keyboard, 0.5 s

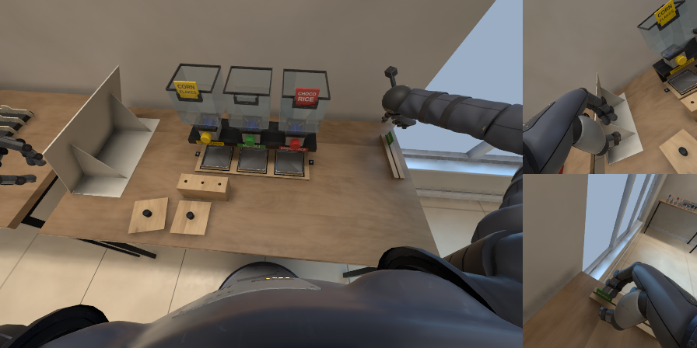R 483 512 555, 3 92 40, 99 -7 8, 22, tips 15 29 125, 24 65 125, 6 66 125, -10 41 66, -21 39 60. L -461 324 211, 0 97 26, -1 26 -97, 18, tips 15 -30 124, 23 -63 125, 6 -64 125, -10 -40 66, -21 -39 60. Base. Camera 1407, 0 85 52, 100 0 0

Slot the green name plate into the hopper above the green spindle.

R> d62 f56 w11 i2 e8 x1
